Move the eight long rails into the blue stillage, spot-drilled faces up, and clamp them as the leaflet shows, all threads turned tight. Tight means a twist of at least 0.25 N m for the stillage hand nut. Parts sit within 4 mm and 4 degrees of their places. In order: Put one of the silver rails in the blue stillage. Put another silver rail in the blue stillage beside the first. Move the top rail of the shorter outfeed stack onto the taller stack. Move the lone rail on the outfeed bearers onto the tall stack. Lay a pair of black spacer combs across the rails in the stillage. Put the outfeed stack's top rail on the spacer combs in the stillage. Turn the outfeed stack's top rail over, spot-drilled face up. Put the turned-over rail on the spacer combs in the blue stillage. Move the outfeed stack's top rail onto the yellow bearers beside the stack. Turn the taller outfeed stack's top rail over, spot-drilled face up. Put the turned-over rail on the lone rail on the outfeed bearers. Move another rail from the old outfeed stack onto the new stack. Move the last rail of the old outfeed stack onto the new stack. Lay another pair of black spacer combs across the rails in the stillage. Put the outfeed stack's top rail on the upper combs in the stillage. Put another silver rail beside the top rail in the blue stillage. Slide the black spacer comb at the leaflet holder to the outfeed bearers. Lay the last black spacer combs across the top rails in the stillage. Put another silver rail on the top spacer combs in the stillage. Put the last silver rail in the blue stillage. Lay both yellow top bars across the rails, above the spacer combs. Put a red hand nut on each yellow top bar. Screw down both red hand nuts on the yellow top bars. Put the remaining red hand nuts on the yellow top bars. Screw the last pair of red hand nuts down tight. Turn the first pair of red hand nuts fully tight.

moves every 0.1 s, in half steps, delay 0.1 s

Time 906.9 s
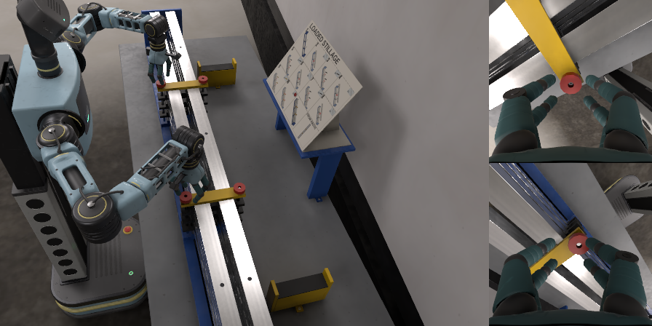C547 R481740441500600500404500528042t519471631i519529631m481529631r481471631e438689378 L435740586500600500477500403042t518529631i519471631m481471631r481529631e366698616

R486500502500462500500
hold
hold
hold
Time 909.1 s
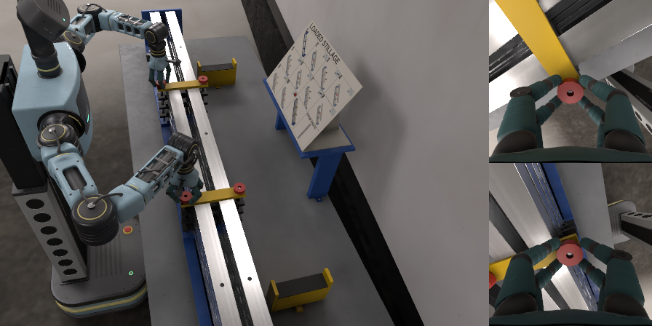C547 R478747442500600500400500506025t519479631i519520631m481519631r481481631e437690378 L435747586500600500477500403021t518518631i519481631m481481631r481518632e365699616

Rt500499500i500496500m500495500r500501500 Lt500495500i500505500m500505500r500499499
Ri500496500m500499500 Lt500499500i500501500m500501500r500497499
Rt500502500i500498500m500497499r500504499 Lt500495498i500507497m500508497r500489496
Rt500509498i500492497m500490496r500513496 Lt500491496i500513495m500514495r500483494
Rt500513496i500485494m500483493r500520492 Lt500491496i500514495m500514494
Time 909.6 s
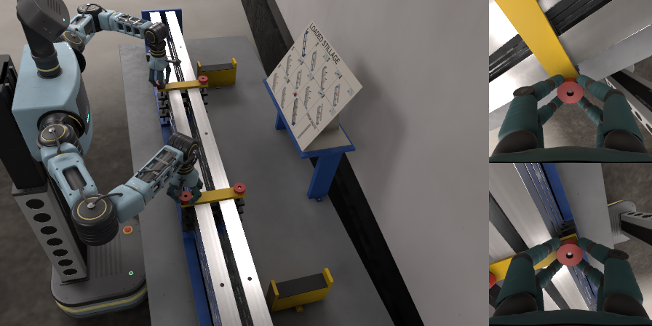C547 R478747442500600500400500506020t519481631i519517631m481516631r481482631e437690378 L435747586500600500477500403015t519515631i519484631m481483631r481516631e365699616

Rt500513495i500482492m500481492r500521491 Li500513495
R498498499500520500500t500511496i500482492 L498498501500520500500
R498498499500556500500 L498498501500558500500
R498498499500590500500m500484493 L498498501500592500500m500513495
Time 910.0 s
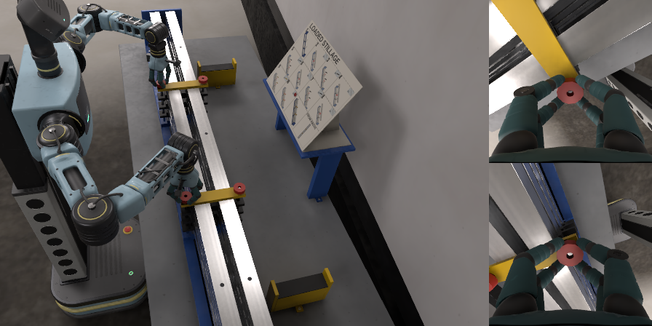C547 R478747442500600500401500516015t519484630i519515630m481514630r481484631e437690378 L435747586500600500467500406014t519514630i519484631m481484630r481515631e365699616

R498498499500612500500i500484493 L498498501500612500500t500492497i500514494m500514495r500483493
R498498499500618500500 L498498499500618500500t500490496i500516493m500516494r500481492
R498498499500620500500 L498498499500620500500t499489496i500518492m500517493r500479491
R498498499500600500500e502494501 L498498499500600500500e504504499
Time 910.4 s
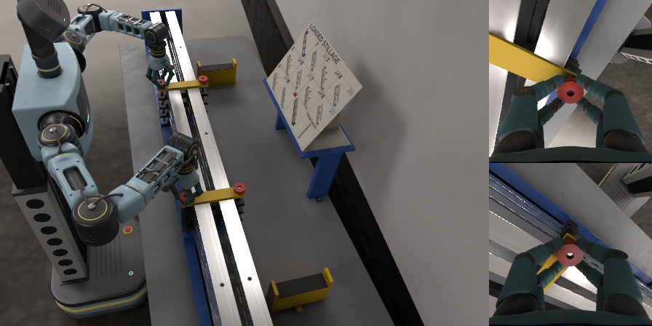C547 R479747442500600500431500572014t519484630i519515630m481514630r481485631e437691378 L435747586500600500417500444013t519514630i519485631m481485630r481515631e365700616

R498498499500564500500 L499498498500564500500t499491497i500516493m500515494r500481492e502496501
Lt499490496i500518492m500517493r500479490
hold
Lm500516493
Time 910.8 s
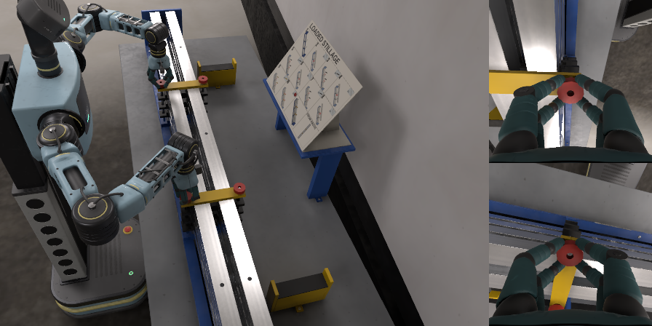C547 R479747442500600500453500588014t519484630i519515630m481514630r481485631e437690378 L435747586499600500405500469013t519514630i519485631m481485630r481515631e365699616

hold
R496498499500506500500 L498498499499508498500
R496498499500530500500 L498498499499540498500
R496498499500550500500 L498498499500578500500
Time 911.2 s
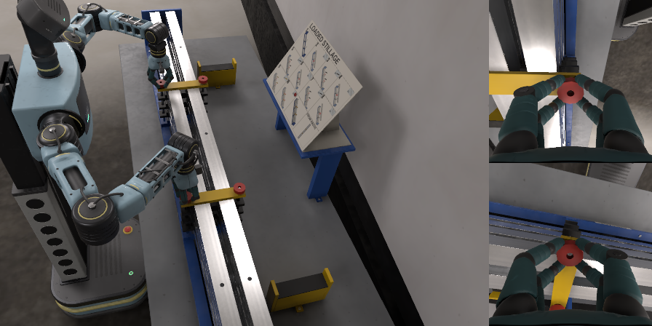C547 R479747442500600500456500590014t519484630i519515630m481514630r481485631e437690378 L435747586500600500403500475013t519514630i519485631m481485630r481515631e365699616

R496498499500548500500 L499498498500608500500
L499498498500614500500
L499498498500586500500
Rt499509497m501483492
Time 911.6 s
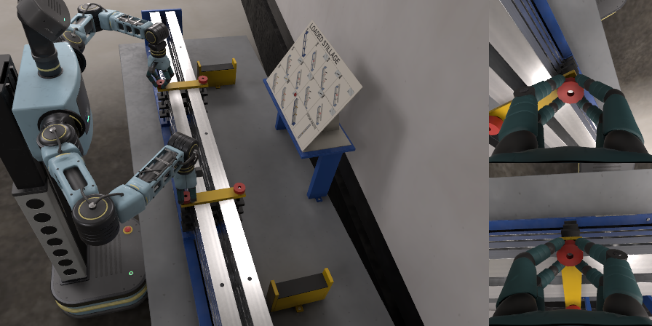C547 R479747442500600499475501597014t519484630i519515630m481514630r481485631e437690378 L435747586500600500405500531013t519514630i519485631m481485630r481516631e365699616

hold
hold
hold
hold
R496498499502528499500 L498498499499540498500
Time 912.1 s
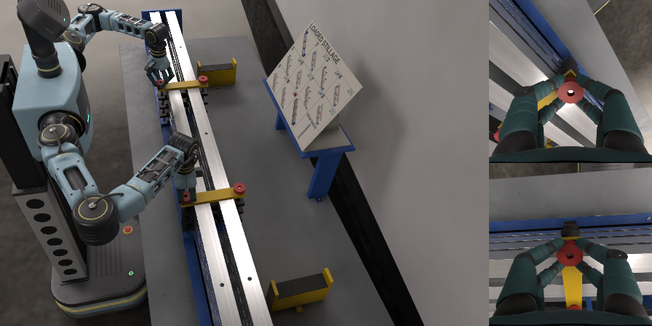C547 R479747442500600499476501597014t519484630i519514630m481514630r481485631e437690378 L435747586499600500408499539013t520514630i519485631m481486630r481516631e365699616

R496498499502552499500 L498498499499574498500
R496498499500550500500 L498498499499572498500
R496498499501532502500 L498498499500546500500i501519491m501515493r501478490
Li501519491m501515493r501479490
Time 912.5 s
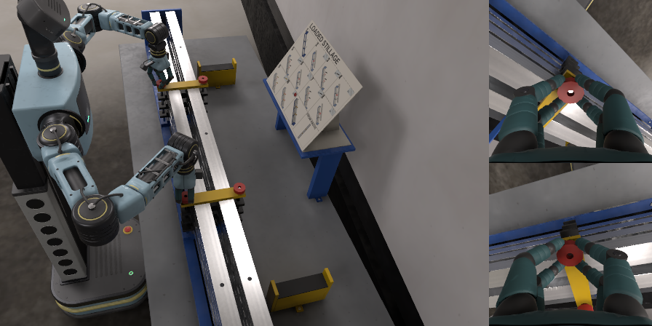C547 R479747442500600500497500600014t519484630i519514630m481514630r481485631e437691378 L435747586500600500424500565013t520514630i519485631m481486630r481516631e365699616

Li501519491m501515493r501479490
Li501519491m501515493r501479490
Li501519492m501515494r501478490
R496498499500516500500 L498498499500516500500i501519492m502515494r502478490
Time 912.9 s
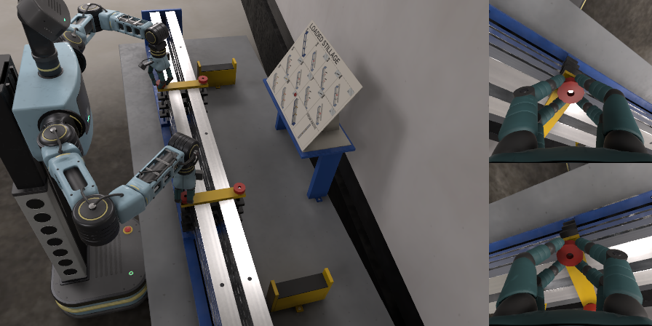C547 R479747442500600500500500600014t519484630i519514630m481514630r481485631e437691378 L435747586500600500427500568013t520513630i519485630m481486630r481516631e365699616

R496498499500540500500 L498498499500542500500i502519491m502515493r502478490
R496498499500550500500 L498498499499552498500i502519491m502515493r502478490
R496498499500540500500 L498498499499540498500i502519491m502515493r502478490
Li502519491m502514494r502479490
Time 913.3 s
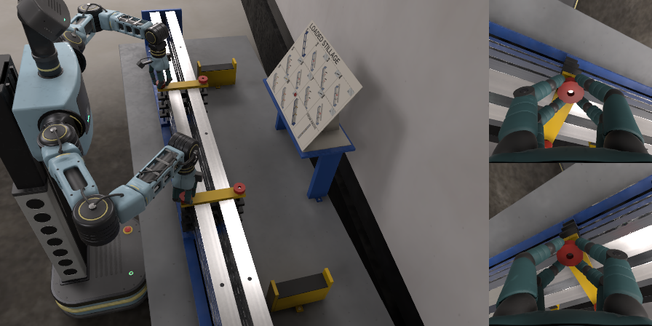C547 R479747442500600500521500598014t519484630i519514630m481514630r481485630e437691378 L435747586500600500443500582013t520513630i519484630m481486630r481516631e365699616

L498498499500508500500t498491496i502519491m502514494r502479490
Li502519491m502514494r502478490
Li502519491m502514494r502478490
L498496499500508500500i502519492m502514494r502479491
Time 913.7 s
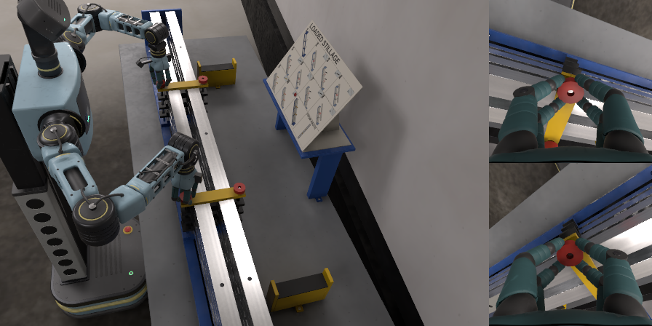C547 R479747442500600500524500597014t519484630i519514630m481514630r481485630e437691378 L435747586500600500445500584013t520513630i519484630m481486630r481516631e365699616

L498496499500530500500i502519492m502514494r502479491
L498498499500552500500i502519491m502514494r502478490
L498498499500548500500i502519492m502514494r502478490
L498498499500532500500i502520491m502513494r502478490
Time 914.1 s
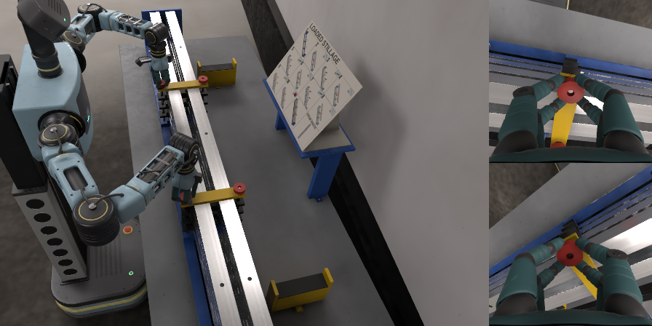C547 R479747442500600500524500597014t519484630i519514630m481514630r481485630e437691378 L435747586500600500462500593013t521512629i519483631m481488630r481516631e365699616

L498496499t498491496i500519492m500514493
hold
hold
Ri501485494m501483492r501518492 L496496499
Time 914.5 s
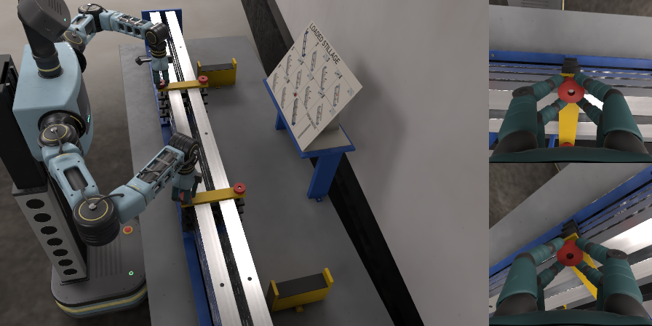C547 R479747442500600500524500597014t519484630i519514630m481514630r481485630e437691378 L436747586499600500467500594013t522511629i519483631m481489629r481515631e365699616

L496496499499518498500
L496496499499544498500
L496496499500554500500
L496496499500542500500
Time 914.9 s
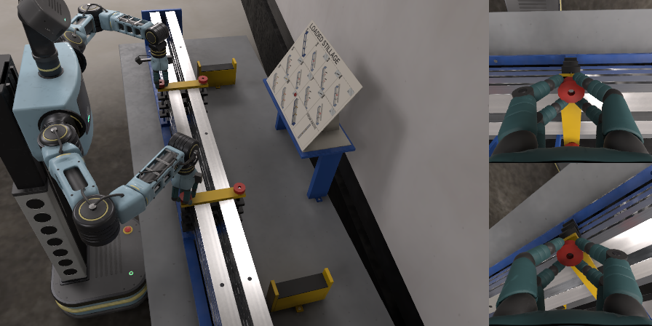C547 R479747442500600500524500597014t519484630i519515630m481514630r481485630e437691378 L436747586500600500482500598011t523509629i519482631m481491629r481513630e365699616

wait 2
Lm500509495r500483492
L494494500500508500500
hold
Ri501485493m501483492r501518492
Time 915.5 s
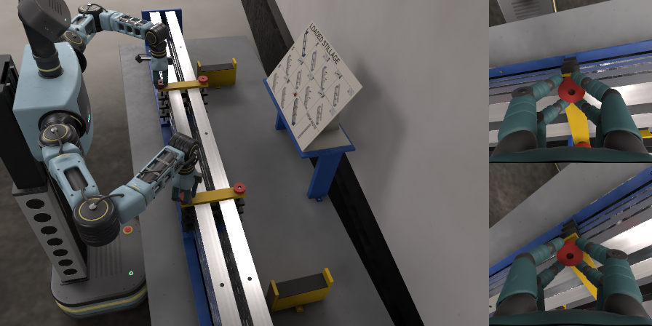C547 R479747442500600500524500597014t519484630i519515630m481514630r481485630e437691378 L436748585500600500489500599010t525508628i519482631m481493628r481512630e365699616

Rt499507498i501489496m501487495r501513495 Lt495496498m500508495
Rt500502499i500496498m500495498r500505498 Lt495503500i500511496m500499499r500494497
Rt500499500i500501500m500501500r500499500 Lt495518503i500492500m500481503r500513501
Rt500497500i500503500m500503500r500497500 Lt495529503i500479500m500468503r500527501
Rt500495500i500505500m500505500r500495500 Lt495529503i500477500m500464502r500529501
R496498499t500482500i500518500m500520500r500482500 Lt496523500i500482500m500468500r500520500
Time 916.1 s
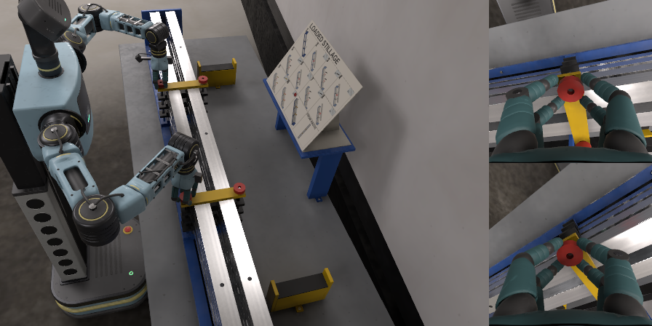C547 R478747442500600500525500597021t519480630i519518630m481517631r481481631e437691378 L435747586500600500491500600051t520533632i519466631m481469632r481533632e365699616

Rt500478501i500524501m500530499r500472499 Lt498509499i500492499m500488499r500508499
Ri500519500m500523499r500479499 Li500498500m500498500r500502500
Rt500492500i500510500m500510500r500490500 Lt500499500
Ri500504500m500501500r500499500 L498500501
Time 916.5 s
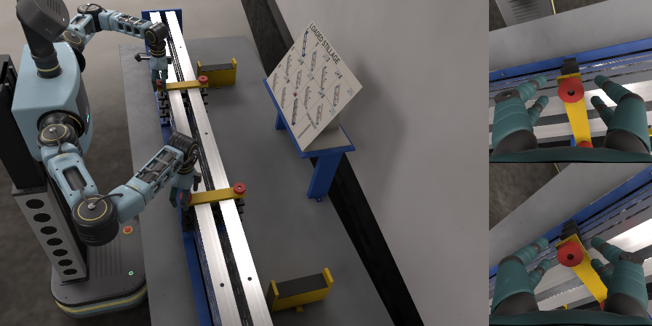C547 R478747442500600500525500597063t519459631i519539631m481543630r481458631e437691378 L435747586500600500492500600067t518542631i519459631m481458631r481541631e365699616

R498494499 L496494501m500501500
R500464494 L495464505500492500500m500501500
R504432486 L496432516500480500500
R517412464 L494420531500460500500
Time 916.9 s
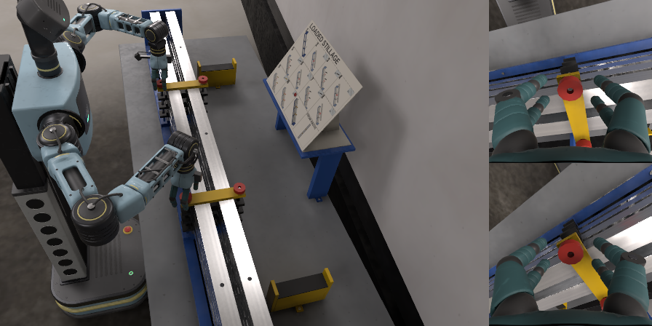C547 R479743442500600500525500597065t519459631i519541631m481542631r481459631e437690378 L435742587500600500488500599066t518541631i519459631m481459631r481541631e365698616

R525410443 L494426543500442500500
R534414428 L492436552502430499500
R535420426 L491442557502426499500
R526442445 L491444557500426500500
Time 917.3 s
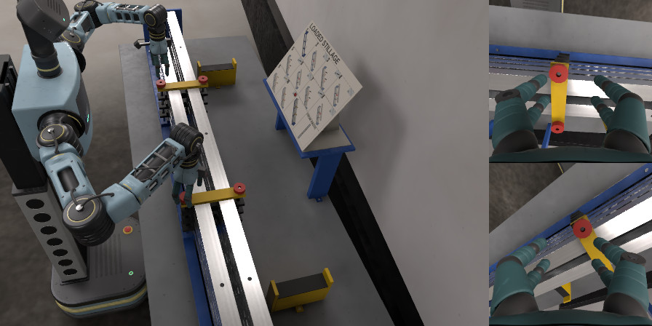C547 R484728432500600500525500597066t519459631i519541631m481542631r481459631e433688376 L434731594500600500454500589066t518541631i519459631m481459631r481541631e363695617

R514466467 L491450555500432500500
R504486486 L492464540501450502500
L496478522501470502500
hold
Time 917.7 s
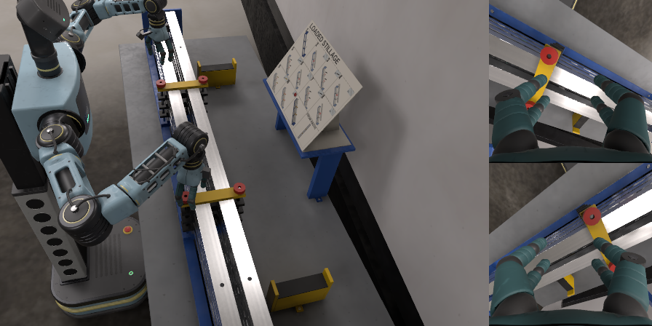C547 R486724428500600500525500597066t519459631i519541631m481542631r481459631e433688375 L433724602500600499428500570066t518541631i519459631m481459631r481541631e362694617

L498496501
hold
hold
hold
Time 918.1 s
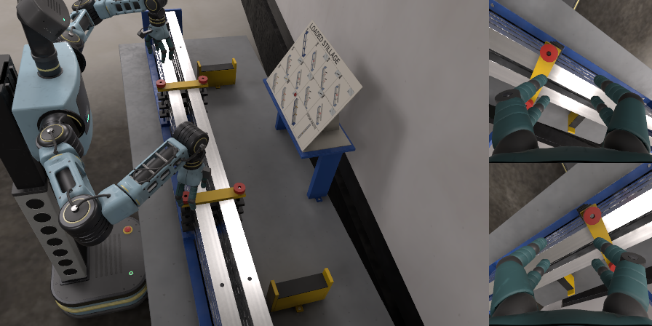C547 R486724427500600500525500597066t519459631i519541631m481542631r481459631e433688375 L433724602499600500427500568066t518541631i519459631m481459631r481541631e363694617

hold
hold
hold
hold
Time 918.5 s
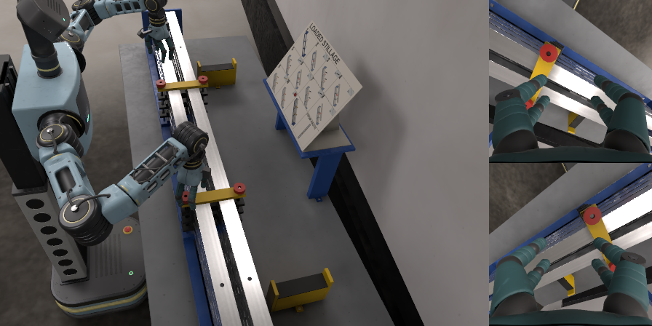C547 R486724427500600500525500597066t519459631i519541631m481542631r481459631e433688376 L433724602499600500427500568066t518541631i519459631m481459631r481541631e363694617

hold
hold
hold
hold
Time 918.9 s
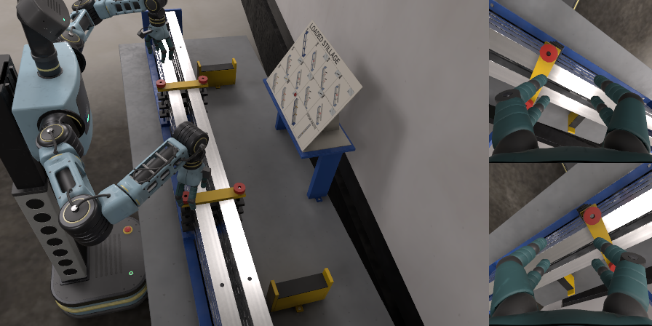C547 R486724427500600500525500597066t519459631i519541631m481542631r481459631e433688376 L433724602499600500427500568066t518541631i519459631m481459631r481541631e363694617

done
